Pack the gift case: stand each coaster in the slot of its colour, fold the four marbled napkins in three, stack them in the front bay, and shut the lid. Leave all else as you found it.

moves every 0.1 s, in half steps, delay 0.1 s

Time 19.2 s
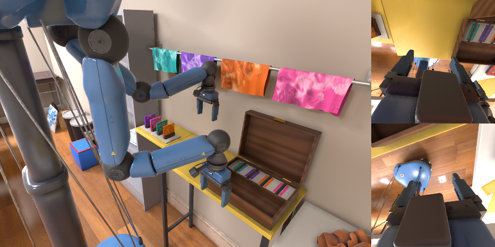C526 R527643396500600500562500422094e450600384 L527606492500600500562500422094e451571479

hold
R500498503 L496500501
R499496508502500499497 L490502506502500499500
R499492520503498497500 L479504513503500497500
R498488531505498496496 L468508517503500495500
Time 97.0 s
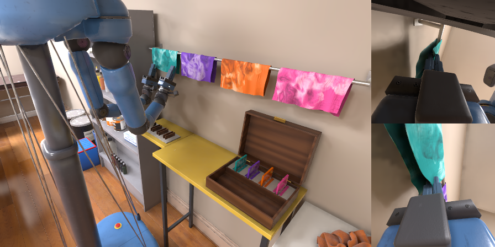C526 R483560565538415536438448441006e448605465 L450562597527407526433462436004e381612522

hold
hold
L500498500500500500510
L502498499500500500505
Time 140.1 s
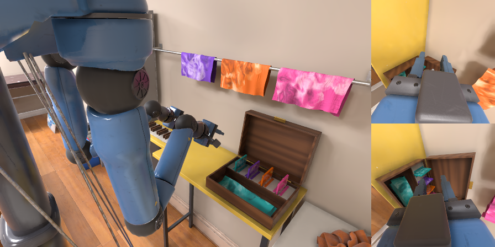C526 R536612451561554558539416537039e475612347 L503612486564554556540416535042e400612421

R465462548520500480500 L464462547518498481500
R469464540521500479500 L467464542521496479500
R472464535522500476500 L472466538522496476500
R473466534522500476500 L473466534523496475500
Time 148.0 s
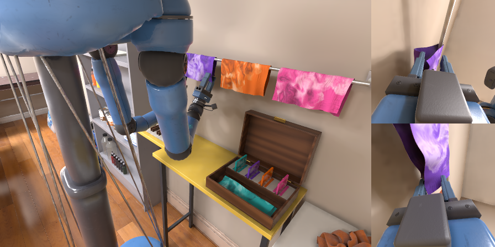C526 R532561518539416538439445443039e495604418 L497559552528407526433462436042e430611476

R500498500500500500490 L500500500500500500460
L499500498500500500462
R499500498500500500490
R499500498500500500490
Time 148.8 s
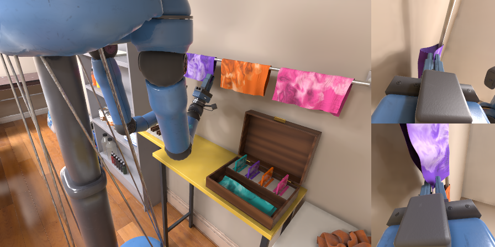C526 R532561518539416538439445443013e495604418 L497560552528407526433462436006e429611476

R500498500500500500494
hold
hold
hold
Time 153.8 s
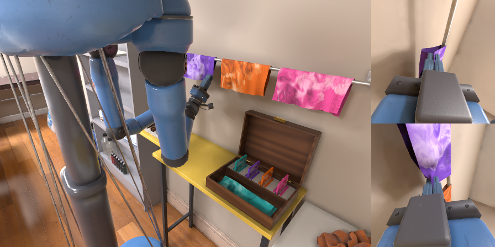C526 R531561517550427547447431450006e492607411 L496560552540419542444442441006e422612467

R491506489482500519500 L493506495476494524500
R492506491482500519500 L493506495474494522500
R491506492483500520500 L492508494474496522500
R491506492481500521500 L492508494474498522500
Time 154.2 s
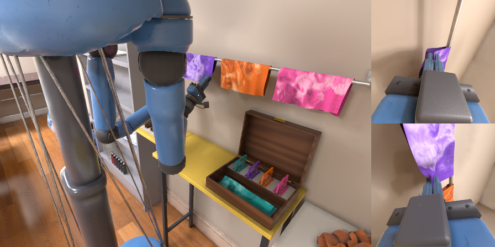C526 R529562515559442556458418460006e489609404 L494562551550436558458423452006e414612457

R491506492480500520500 L492508494474498522500
R492508491480500520500 L492508494474500522500
R492508491481500521500 L491510492474500522500
R492508491481500521500 L491510492476500521500
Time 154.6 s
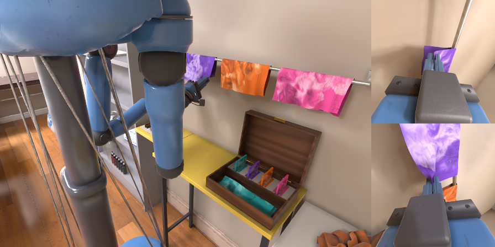C526 R527564513567461563472408473006e488610399 L492564549559458569473409469006e408610451

R492506494483500517500 L492508494480500517500
R493506495486500512500 L493506495483500514500
R496504498489500509500 L497504497488500510500
R499504498 L499502498492500507500
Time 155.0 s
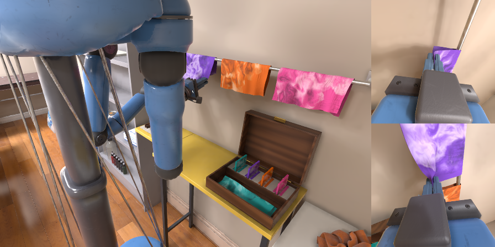C526 R525565511570476567483403484006e487611398 L490565548563476574484403482006e406609448

R499502498497500503500
hold
R500498500
hold
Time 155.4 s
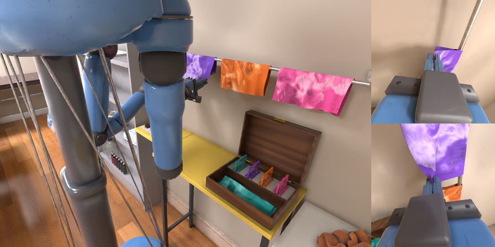C526 R525566511571480568485402486006e487611399 L490566548564479574486402485006e406609447

hold
hold
hold
hold
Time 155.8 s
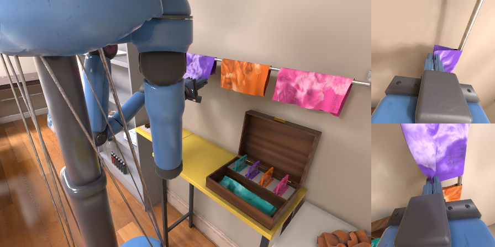C526 R525566511571479568485402486006e487610399 L490566548563479574486402484006e406609448

L499500498
B494499500
B482498500
B467496500
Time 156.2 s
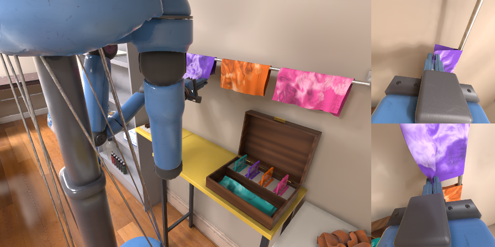C526 R525566511571480568485402486006e486610398 L490566547564480574486402485006e405609447

B455495500
B446493500
B443493499
B446494499
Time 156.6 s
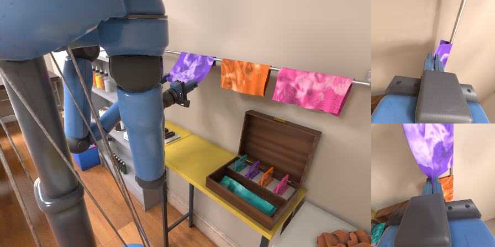C526 R509566495571479568485402486006e474610385 L474566532563479574486402484006e392609434

B455495500
B467496500
B481498500
B495497500
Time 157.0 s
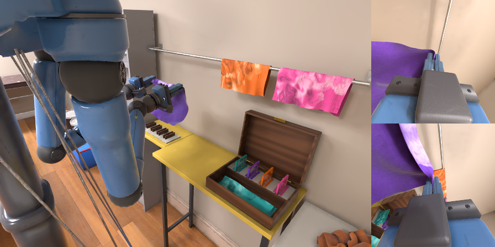C526 R495565481571479567484402486006e459611370 L460565517564479574486402484006e377609419

B503487500
B504473500
B503463500
B502462500
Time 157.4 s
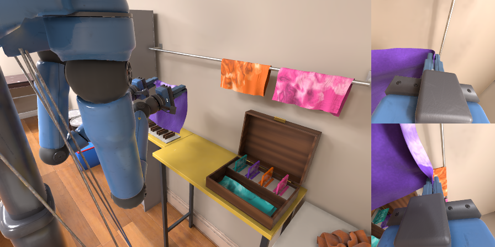C526 R500566479571480568484402487006e462610365 L466567515564480574486402485006e380609414

B501470500
B500485500
hold
hold
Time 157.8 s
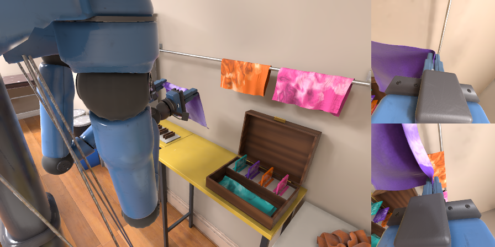C526 R511565465571479567485402485006e471611355 L476565501564479574487402483006e389609404

hold
hold
hold
hold
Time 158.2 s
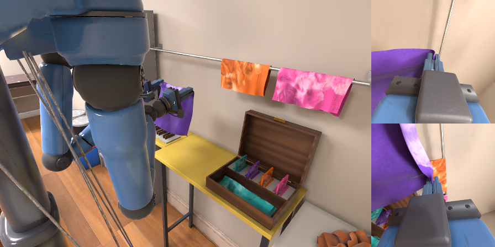C526 R507566471571479568484402487006e470610357 L472566507564479574486402485006e388609405

hold
R495500504500500500500
hold
B500500500
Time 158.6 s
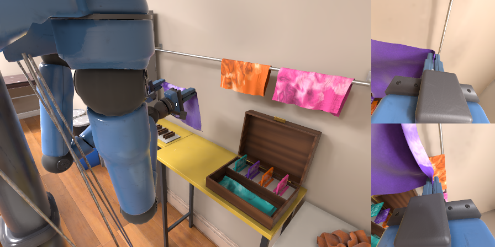C526 R508566468571479567485402486006e470611356 L474565504564479574486402484006e389609405

hold
hold
hold
hold
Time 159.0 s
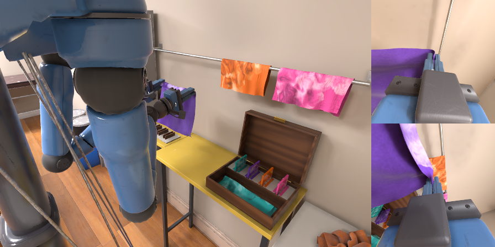C526 R508566468571479567485402486006e470610356 L474566505564479574486402484006e389609405

hold
R501502502498500501500 L501502502498500501500
R509502498497500503500 L509504498497502503500
R518504490494500505500 L516504491494504505500
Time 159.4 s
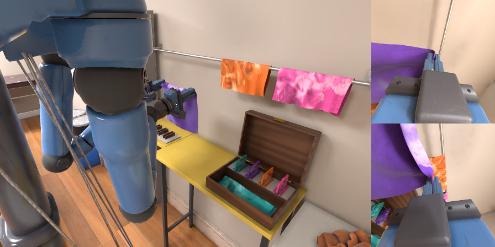C526 R509566468571480568485402487006e470611356 L474566505564480574487402485006e389609405

R525508486492500509500 L525506486491504508500
R531510484489500512500 L532508483489504512500
R537512481486500515500 L537512481486506515500
R541516478483500517500 L544516478482506516500
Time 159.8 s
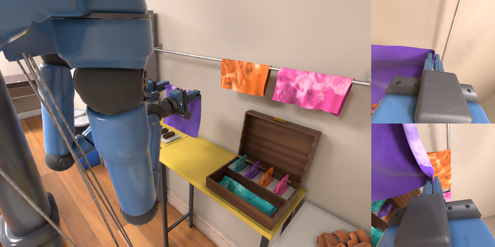C526 R515568465572490569493400494006e471611355 L480568501567490573494400492006e389610408

R550518472480502520500 L552520471479506518500
R559520467479502521500 L561522466479506521500
R565522462478500524500 L567522461477506522500
R567524458478500524500 L568524457476506524500
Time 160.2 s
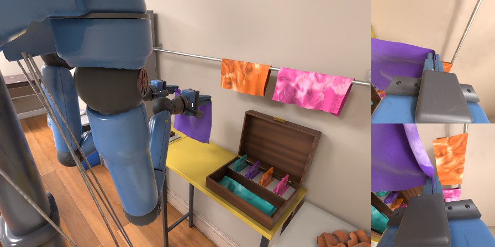C526 R526572459572512568508401509006e473611354 L492572495570511570508401508006e395612416

R567524455478500524500 L569526454476506524500
R566524454478500524500 L569526454478504524500
R566524451477500522500 L569524451478502524500
R568524450479500521500 L568524450477500522500
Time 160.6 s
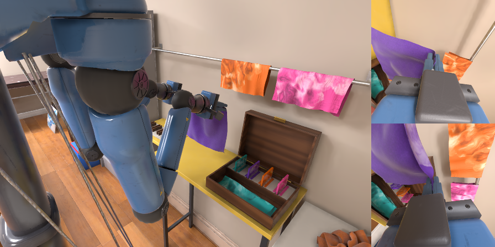C526 R541578449568536564526407525006e478610356 L507578485568535564525406524006e410612425

R568524447480502523500 L568524447479500521500
R569524446481502521500 L568524444480500520500
R568524444480500520500 L568524444480502520500
R568524444482500519500 L566522445483502520500
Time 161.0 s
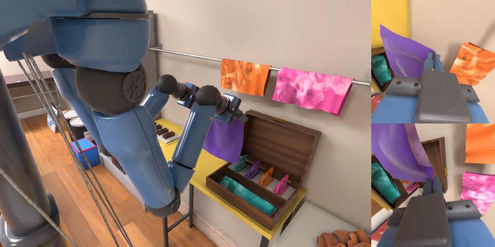C526 R556583437560555557540417538006e486609359 L522583473561555558539416538006e429608428

R565522444483502517500 L565522444483500517500
R564522445485502516500 L564522445483500517500
R562522446485500516500 L561524448485502516500
R558524450486500515500 L558526450486502512500
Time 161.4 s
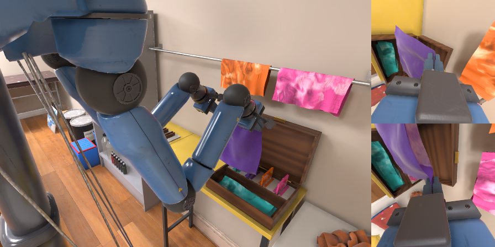C526 R571588425552569549550428548006e496606360 L537588461552570550550428548006e446602427

R551528456489500512500 L553528454488500510500
R544528462489502509500 L544526462489500512500
R539526466489502509500 L538526467491500511500
R530524474491500508500 L530524474492500507500
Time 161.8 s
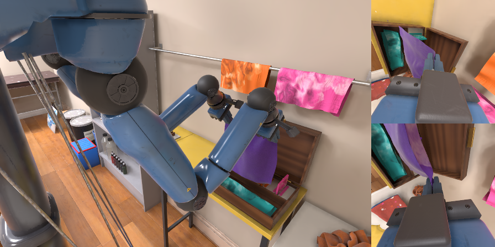C526 R582594415546578543557437554006e504603359 L548594452545578543557438554006e456596424

R526522481494500505500 L524522479493502504500
R517520486495500504500 L517520486495502504500
R509518492 L509518492497500503500
R505512496498500501500 L506512495
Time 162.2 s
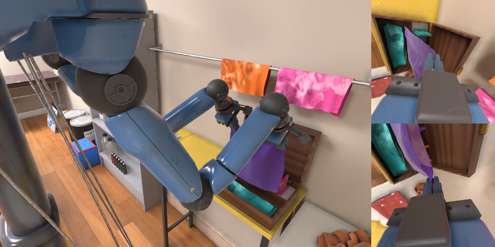C526 R587599411542582540559442556006e508602358 L553600448542581540559442556006e460593423

R503508497 L504508499
L502504499
hold
L500498500
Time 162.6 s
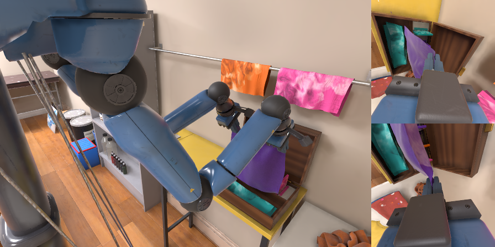C526 R588601411542582539559443557006e508602358 L554601447542582539559442556006e460593423

hold
hold
hold
hold
hold
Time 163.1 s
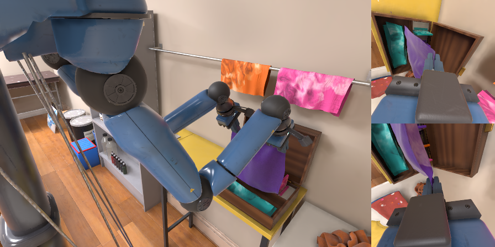C526 R588601411542582539559443557006e508602358 L554601447542582539559442556006e460593423

L498498501
hold
hold
L500500500
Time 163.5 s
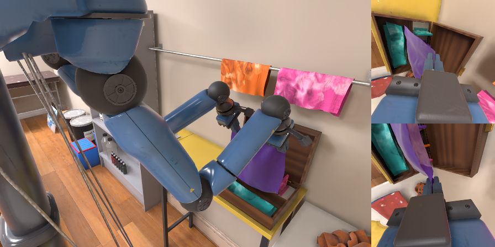C526 R588601411542582539559443557006e508602358 L554601447542582539559442556006e460593423

hold
hold
hold
hold
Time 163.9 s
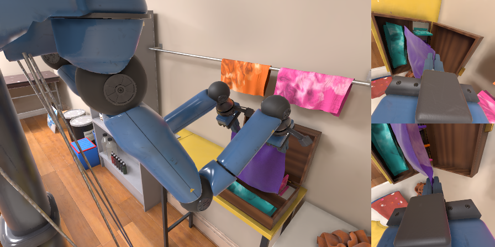C526 R588601411542582539559443557006e508602358 L554601447542582539559442556006e460593423

hold
hold
hold
hold
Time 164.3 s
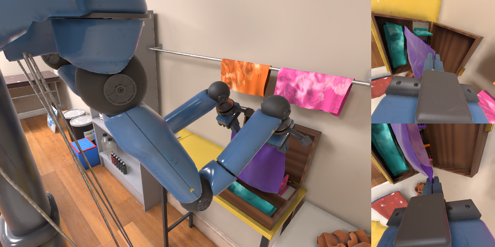C526 R588601411542582539559443557006e508602358 L554601447542582539559442556006e460593423

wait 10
R503504497 L500504497
R505512496 L503512495
R505522493 L506522492
R505528490 L506528492
R504532489 L501532489
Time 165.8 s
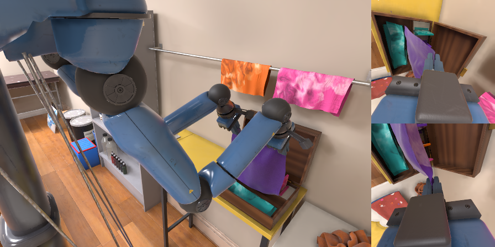C526 R589604410542582539559443557006e507603357 L555604446542582539559442556006e459594423

R497534487 L495534485
R486532483 L487532482
R479526481 L480528480
R475524477 L475524477
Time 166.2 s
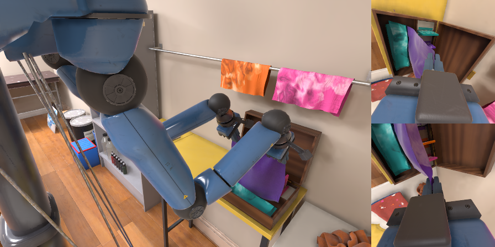C526 R588611407542582539559443557006e503605354 L554611443542582539559442556006e456596422

R473522475 L472522477
R473522475 L473522475
R475522477 L476522476
R476524476 L475524477
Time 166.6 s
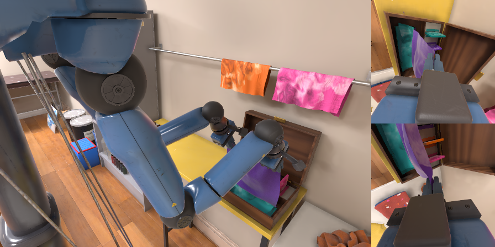C526 R582616402542582539559443557006e495608350 L548616438542582539559442556006e450600420

R476524476 L475524477
R473522475 L475524477
R472522477 L473524475
R475522477 L473522475
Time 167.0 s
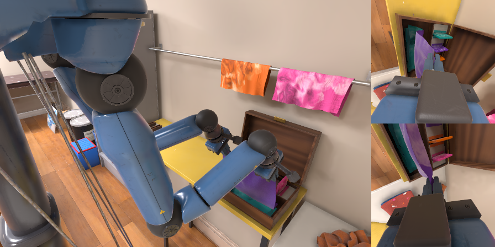C526 R577622397542582539559443557006e487610345 L543622433542582539559442556006e444603418

R478522477 L475522477
R480520480 L480518480
R484514485 L485514486
R493512495 L493512495
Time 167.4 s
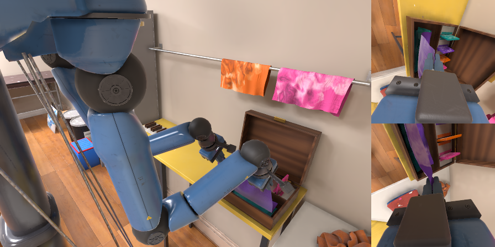C526 R572627392542582539559443557006e480612342 L538627428542582539559442556006e438605417

R501514502 L501514502
R509520508 L509520508
R515526514 L515526514
R517530517 L519528518
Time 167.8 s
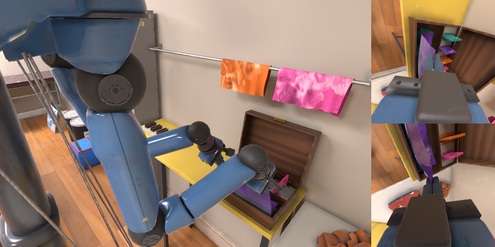C526 R572630392542582539559443557006e478612341 L537630428542582539559442556006e437606417

R520528520 L520530520
R521526521 L521528519
R524526522 L523524520
R524524522 L525524523
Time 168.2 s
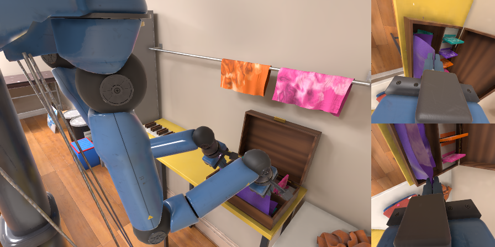C526 R576636396542582539559443557006e481612343 L542637432542582539559442556006e439605418

R522524523 L524524524
R524524524 L524524524
R525524523 L525524523
R524522522 L524524522
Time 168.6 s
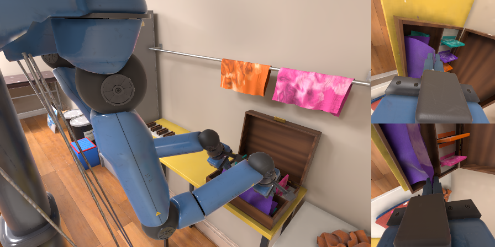C526 R581642401542582539559443557006e486611345 L547642438542582539559442556006e443603420

R524524522 L522522523
R525524523 L524522522
R522524523 L524524522
R522522523 L524522524
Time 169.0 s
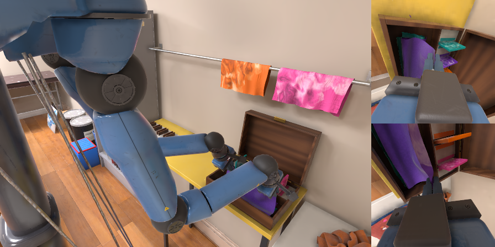C526 R587648406542582539559443557006e492609348 L553648442542582539559442556006e448601422

R523522520 L521522521
R519516516 L517518517
R513512512 L513514512
R504512505 L507510505
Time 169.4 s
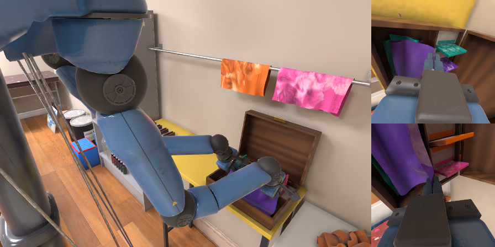C526 R592653411542582539559443557006e496608351 L558653447542582539559442556006e453598423

R497512500 L497512497
R492514494 L492516494
R488518489 L488518489
R484518485 L484516485
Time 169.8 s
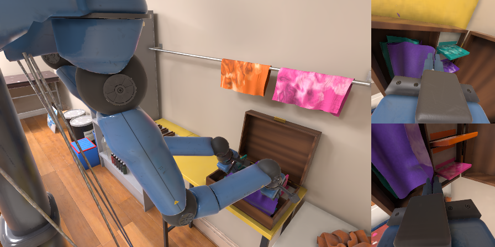C526 R592656411542582539559443557006e497608351 L558656447542582539559442556006e454597423

R481514482 L481514482
R479510479 L477510480
R476508478 L476508478
R476506478 L476506478
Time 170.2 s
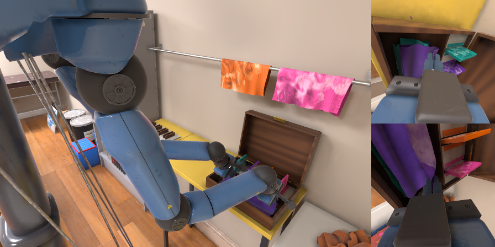C526 R588659407542582539559443557006e492609349 L554659444542582539559442556006e450600422

R476506478 L476506478
R476506478 L478506477
R480506480 L480506480
R485504486 L484504487
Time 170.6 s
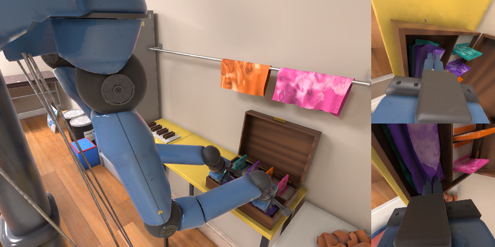C526 R583660402542582539559443557006e486611345 L549661439542582539559442556006e445603420

R491502492 L491502492
L496502495
R499500498
hold
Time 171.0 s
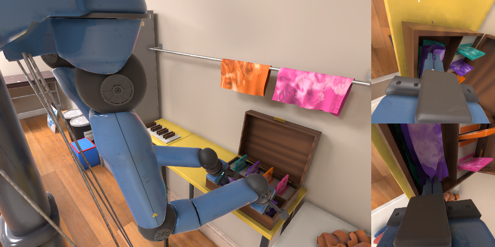C526 R581661400542582539559443557006e484611344 L547661437542582539559442556006e443604420

hold
hold
hold
hold
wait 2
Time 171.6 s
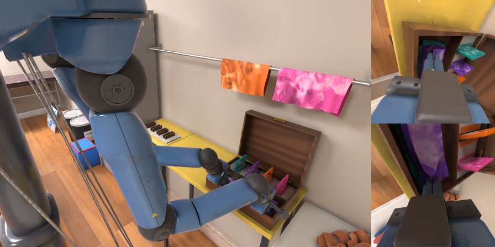C526 R581661400542582539559443557006e483611344 L547661437542582539559442556006e443604420

hold
hold
R500500500500500500513 L500500500500500500514
hold
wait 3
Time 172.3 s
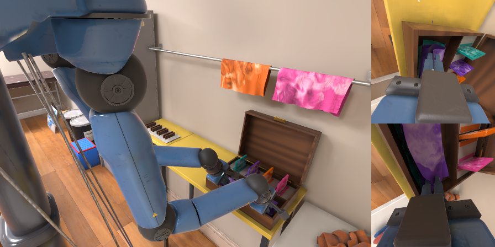C526 R581661400542582539559443557017e484611344 L547661437542582539559442556006e443604420

hold
hold
hold
R500498500 L499498498
R497496497 L496494498
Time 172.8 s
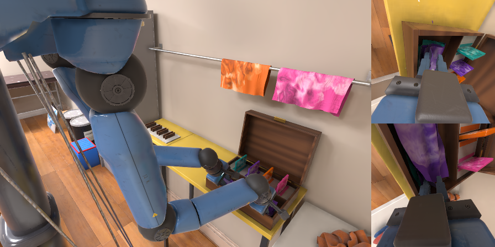C526 R581661400542582539559443557019e484611344 L547661437542582539559442556020e443604420

R496490495 L495492497
R491484492 L492486491
R488478489 L487478488
R484474485 L484472487
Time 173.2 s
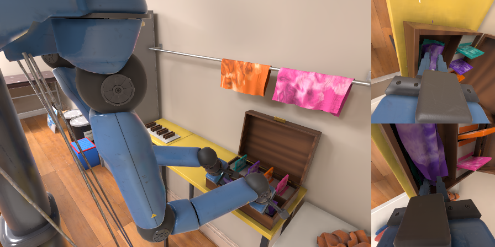C526 R580659399542582539559443557019e482611343 L546660436542582539559442556020e441604419

R481468484 L481468484
R480464483 L481464482
R481464482 L481464482
R485470486 L485472486
